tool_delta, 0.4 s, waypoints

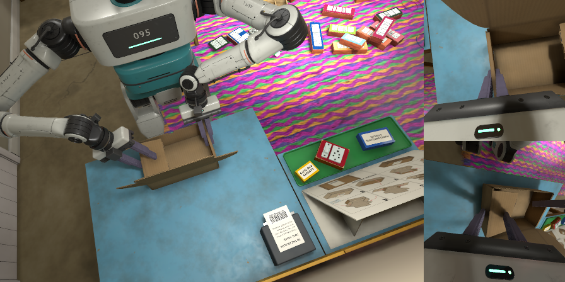R -301 840 358, 43 90 1, 86 -42 28, 54. L -90 881 442, 12 93 -36, -95 0 -31, 9. Base. Camera 917, -8 89 45, 100 9 0

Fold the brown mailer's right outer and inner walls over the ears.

R506500509524493497501 L499500501500500500498 B500500500
